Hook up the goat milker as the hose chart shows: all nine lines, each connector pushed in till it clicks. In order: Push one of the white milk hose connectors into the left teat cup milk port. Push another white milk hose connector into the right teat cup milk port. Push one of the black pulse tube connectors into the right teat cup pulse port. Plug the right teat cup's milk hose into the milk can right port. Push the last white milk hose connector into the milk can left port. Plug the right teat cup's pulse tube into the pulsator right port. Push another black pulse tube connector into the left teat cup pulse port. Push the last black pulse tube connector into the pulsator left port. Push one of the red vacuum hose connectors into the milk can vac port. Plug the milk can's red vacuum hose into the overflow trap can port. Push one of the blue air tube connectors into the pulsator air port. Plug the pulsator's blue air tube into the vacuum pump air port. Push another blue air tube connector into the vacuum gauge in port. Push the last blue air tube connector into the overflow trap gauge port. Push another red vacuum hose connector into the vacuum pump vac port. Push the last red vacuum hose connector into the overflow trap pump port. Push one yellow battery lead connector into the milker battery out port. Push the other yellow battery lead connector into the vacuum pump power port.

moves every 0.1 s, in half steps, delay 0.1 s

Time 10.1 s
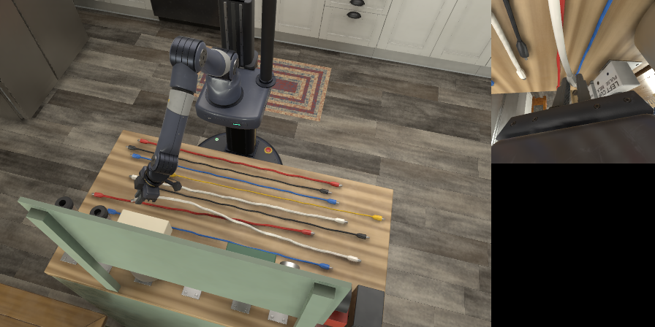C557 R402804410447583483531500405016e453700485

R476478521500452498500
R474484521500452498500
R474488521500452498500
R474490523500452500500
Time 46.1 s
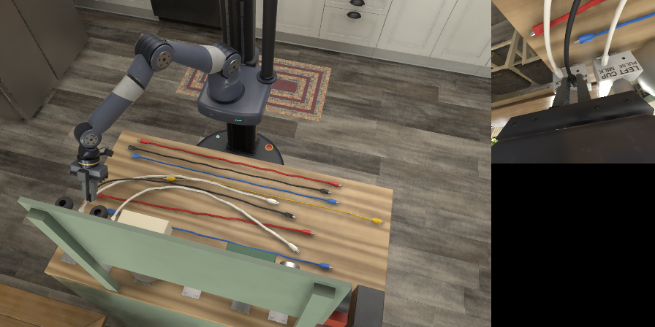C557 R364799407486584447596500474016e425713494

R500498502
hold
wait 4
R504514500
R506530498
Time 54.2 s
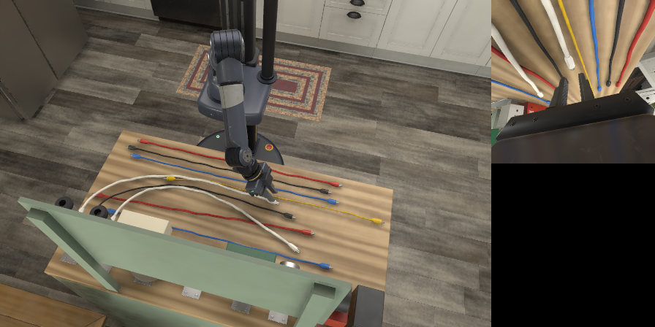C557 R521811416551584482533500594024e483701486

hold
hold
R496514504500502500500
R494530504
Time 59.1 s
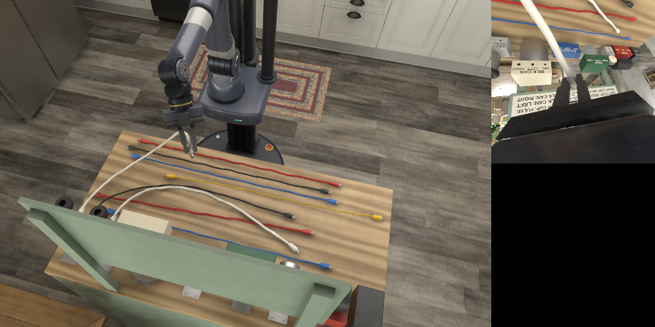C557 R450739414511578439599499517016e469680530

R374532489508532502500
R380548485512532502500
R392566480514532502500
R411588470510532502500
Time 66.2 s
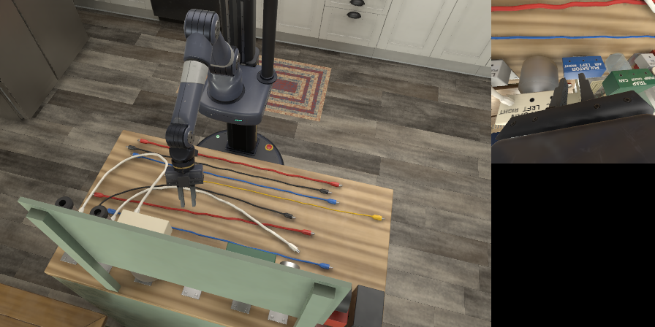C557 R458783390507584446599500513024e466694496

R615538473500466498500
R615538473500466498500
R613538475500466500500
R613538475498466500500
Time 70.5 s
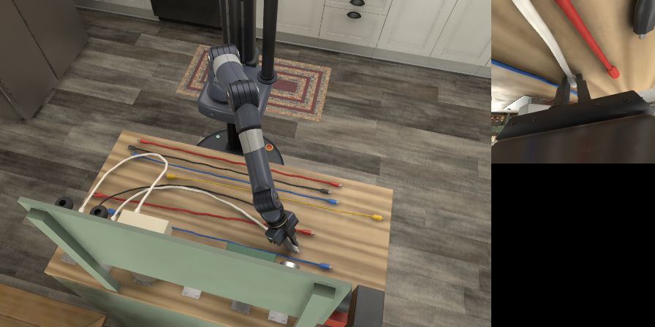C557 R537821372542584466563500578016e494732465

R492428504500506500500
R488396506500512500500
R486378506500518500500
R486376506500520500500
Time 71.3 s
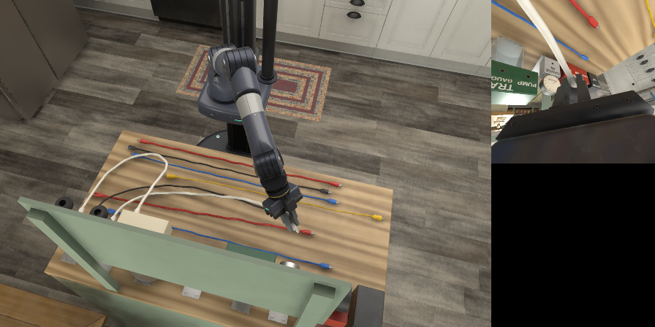C557 R533774373533584457579500561016e492709480

R470380513500522500500
R460386517500522500500
R445392523494522498500
R431402532488520494500
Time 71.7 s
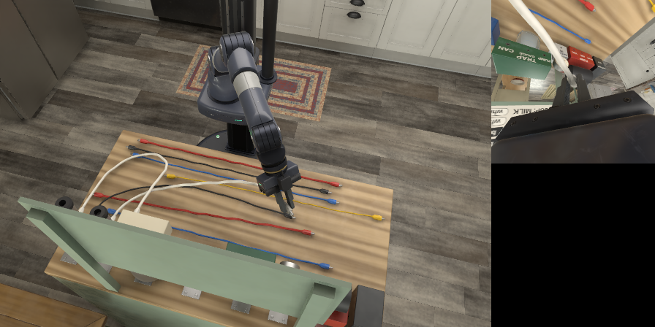C557 R524749376526583450588500547016e489700488

R417416538484520492500
R405436542486520494500
R397454546490522496500
R391470550494522498500
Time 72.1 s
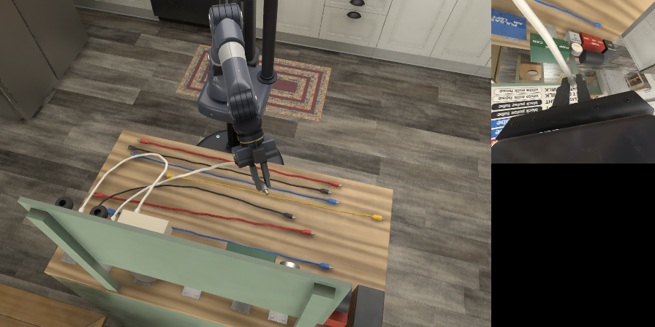C557 R504735385521576438595500533016e480688506

R387482551498522500500
R383492553500522500500
R385498551500520500500
R385502551500520502500
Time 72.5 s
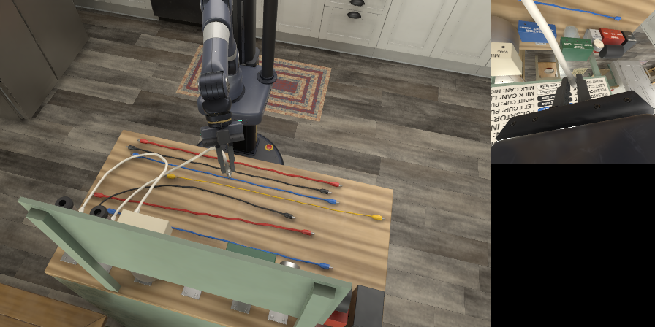C557 R479732396512574434599500517016e474682519

R385508547504522502500
R383516545506522502500
R385526537508522500500
R385540531510522500500
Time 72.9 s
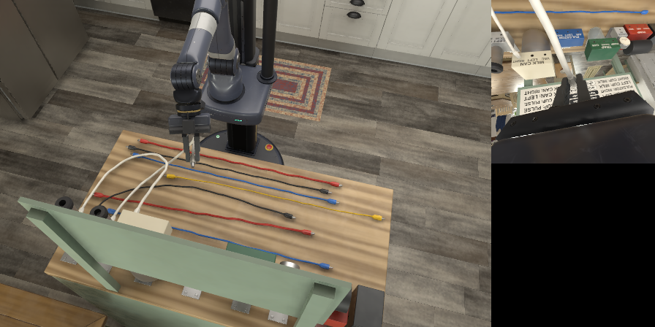C557 R453736405501577436600499501016e470680525

R392558518514522500500
R406576504518522500500
R424590488516522500500
R439598471508522502500
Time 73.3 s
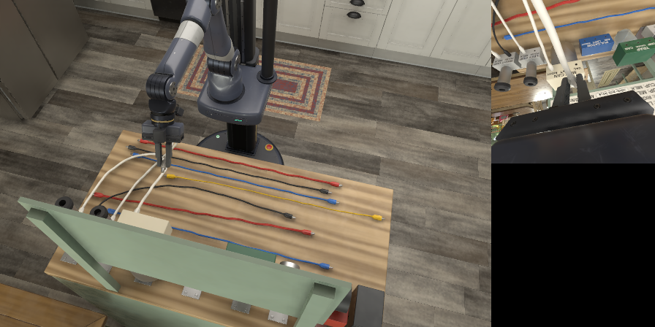C557 R433752406492583445599499484016e464684517

R451588457502518502500
R463558445500512500500
R473532447500508500500
R483514458
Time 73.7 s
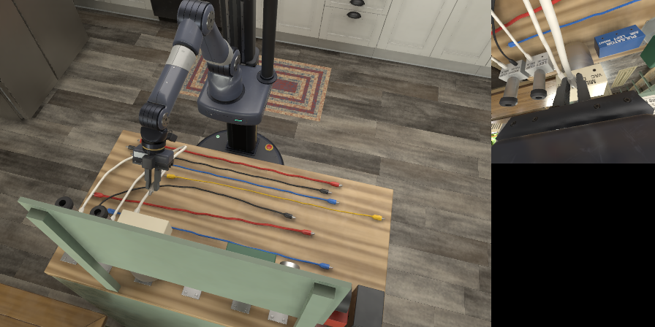C557 R424767395486584448597500474016e459691502

R491502476
R498498492
hold
R500498502
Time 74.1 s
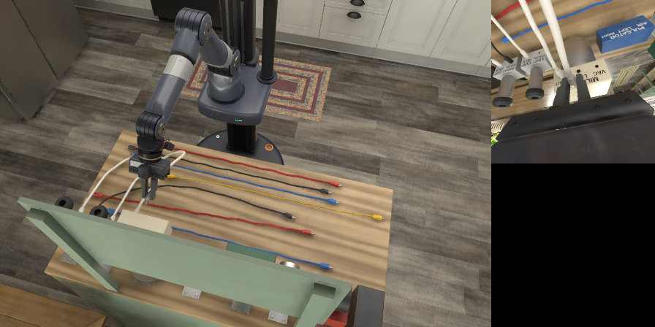C557 R423767391486584448597500474016e458693499

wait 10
R504514502
R506530500
R508542496498500500500
R508546492
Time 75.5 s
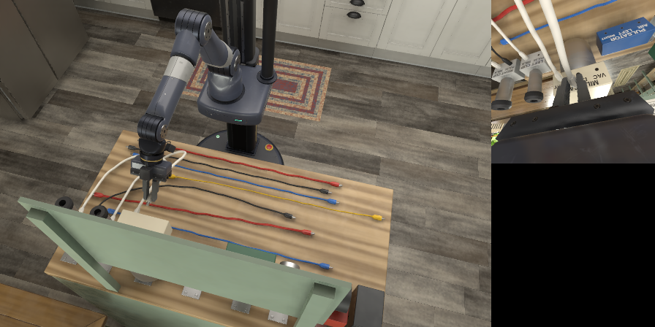C557 R424772391486584447597500474016e458694497

R506540490
R502532488
R500518486
R498508486
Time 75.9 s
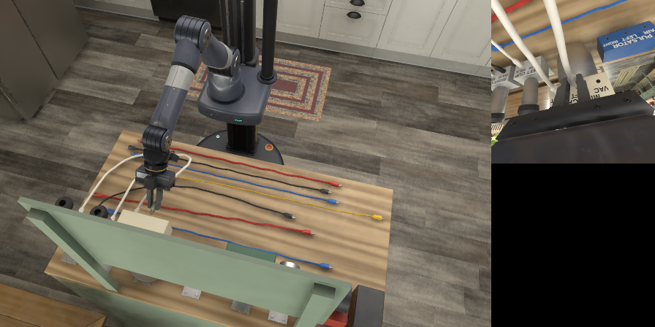C557 R425780388486584447597500474016e457697493

R496502488
R496498488
R496498486
R494498486
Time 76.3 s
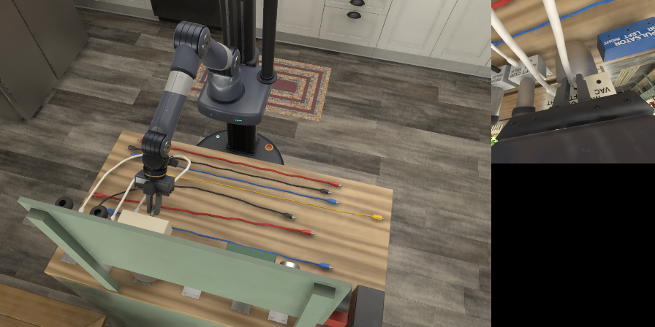C557 R424781384486584447597500474016e456700490

R494498486
R496498482498500500500
R496500480496500502500
R496500480494500502500
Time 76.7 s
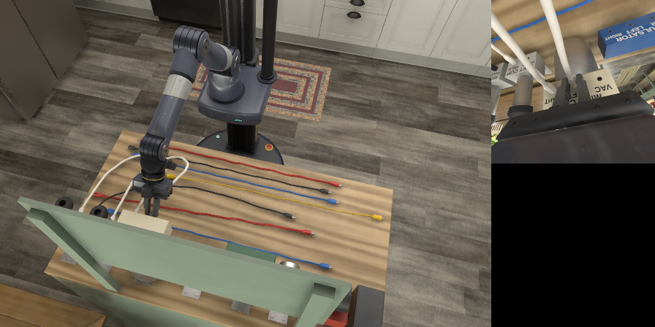C557 R423781382486584447596500474016e456702488

R496498480498500500500
R496498484504498498500
R500498494500498500500
R500500498
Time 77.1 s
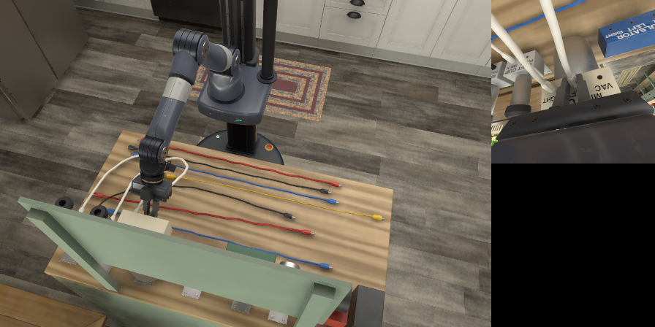C557 R423781381486585449597500474016e455703487

R500498500496500500500
hold
R500498498498500500500
hold
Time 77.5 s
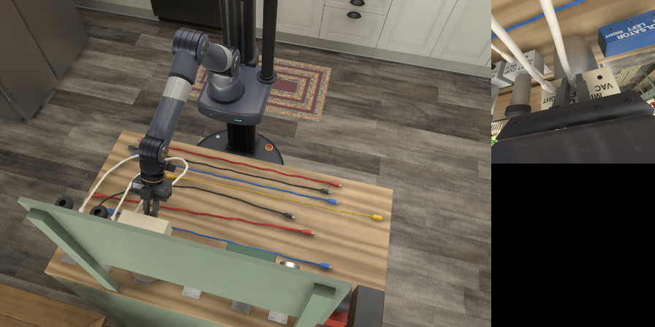C557 R423781381485584447596500474016e456702488

R500498502500500500500
hold
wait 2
R500498502500500500510
R500498502500500500508
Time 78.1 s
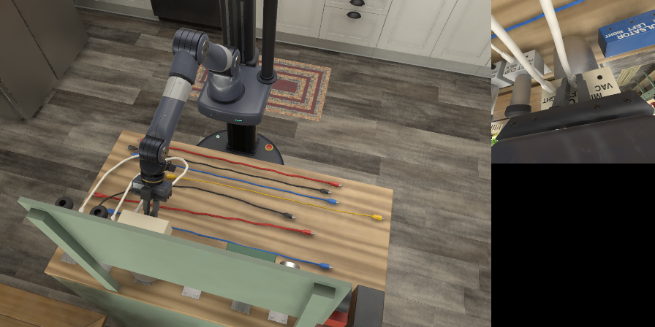C557 R423781381485584447596500474016e456702488

hold
hold
R500498504
R504484516498500500500
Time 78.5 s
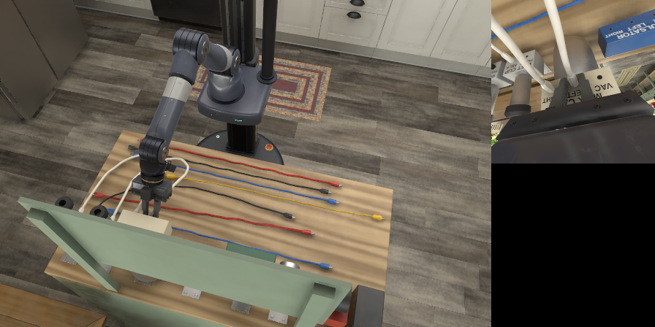C557 R423781381485584447596500474024e456702488

R513468532
R537458551498494500500
R567460565500486500500
R593482558502472500500
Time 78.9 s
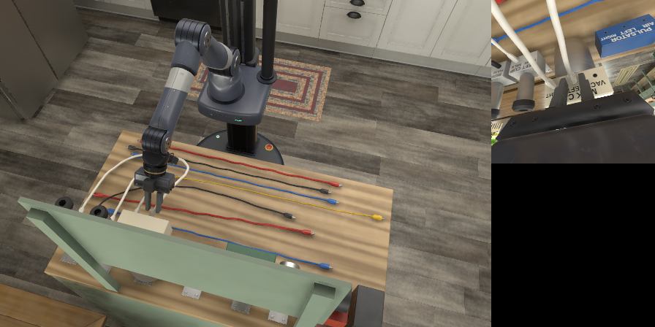C557 R429774389487583446597500477024e460693499

R609512540502460500500
R617534523500452500500
R618542513500452498500
R618546509502450498500
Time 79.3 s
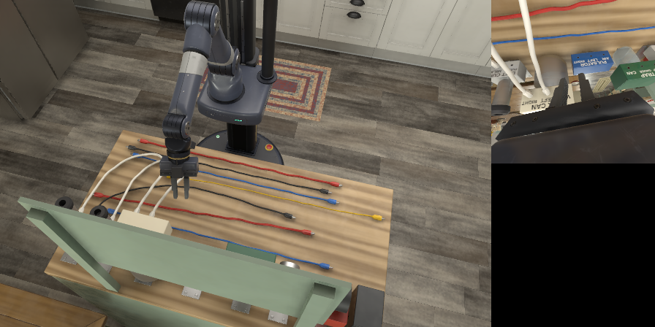C557 R452778397503583445600501507024e466689503

R618546507500450500500
R616546507500452498500
R618546509500452498500
R614544507500452500500
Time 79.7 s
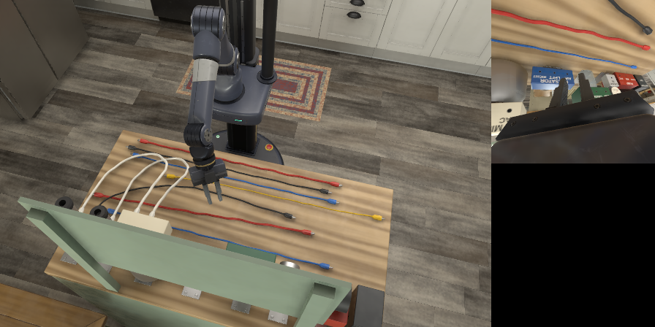C557 R478788398523584450591500542024e471692498

R616546507500452500500
R616546507500452498500
R614544507500452498500
R612544508500452498500
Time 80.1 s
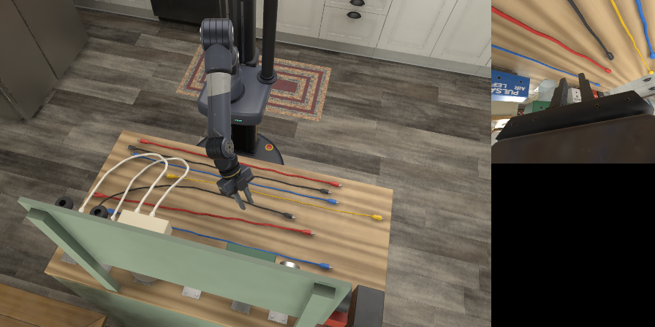C557 R504799400539584462570500571024e479699489

R612544508500454500500
R598538508500460500500
R582532508500466498500
R558522505500478498500
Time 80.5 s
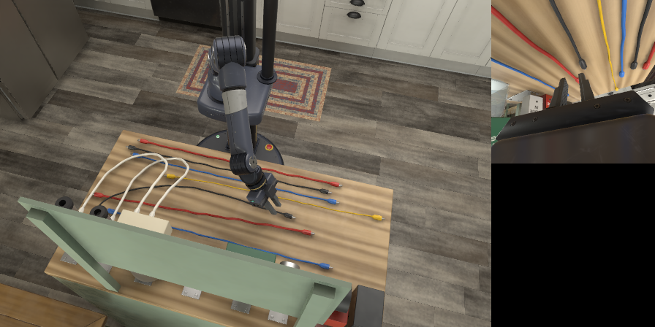C557 R528808401549584477543500590024e487708480

R536512503500490500500
R518506504
hold
R500498502
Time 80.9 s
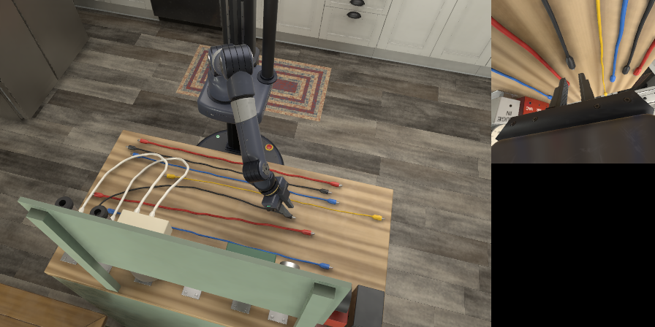C557 R535811401550584481536500593024e490710479

hold
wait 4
R496498502
hold
hold
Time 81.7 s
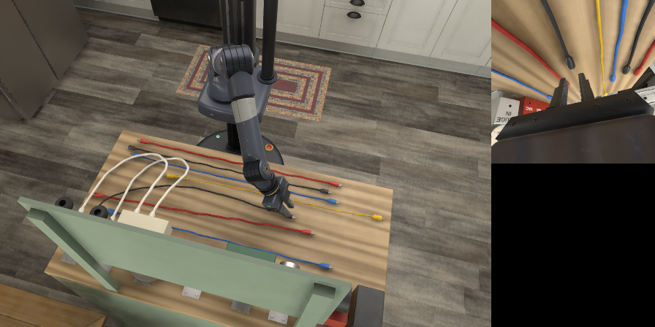C557 R535811401551584480536500593024e490710479

hold
R498514504
R498530506
R498540506500502500500
R498538506
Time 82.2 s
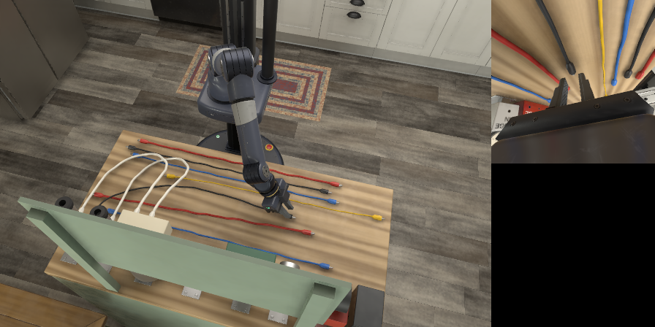C557 R535817402550584480537500593024e491712477

R498530504
R498520502
R498508502
R498502502
